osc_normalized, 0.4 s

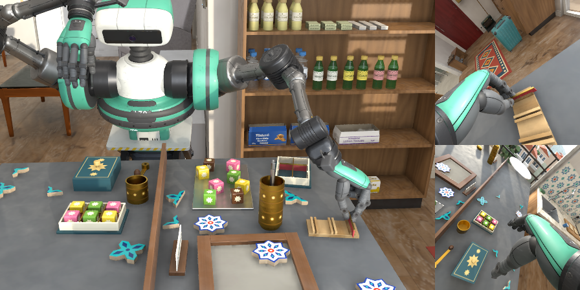R 423 -80 298, 0 0 -100, 100 0 0, 96, tips 15 -12 123, 21 106 124, 4 106 125, -13 107 122, -28 104 102. L 621 546 30, 1 0 -100, 4 -100 0, 0, tips 15 -40 124, 25 -51 126, 7 -54 125, -9 -40 63, -21 -39 57. Base. Camera 1572 255 602, -92 -1 -39, -1 100 0

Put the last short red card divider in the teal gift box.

[0.000, 0.000, 0.000, 0.000, 0.000, 0.000, -1.00, 0.000, 0.000, 0.000, 0.000, 0.000, 0.000, 0.000, 0.000, 0.000, 0.000, 0.000, 0.000, 0.000, 0.000, 0.000, -0.002, 0.000, 0.017, 0.000, 0.000, 0.000, 1.00, 0.000, 0.000, 0.000, 0.000, 0.000, 0.000, 0.000, 0.000, 0.000, -0.005, 0.001, -0.027, -0.003, -0.004, -0.018, 0.000, 0.000, 0.000]
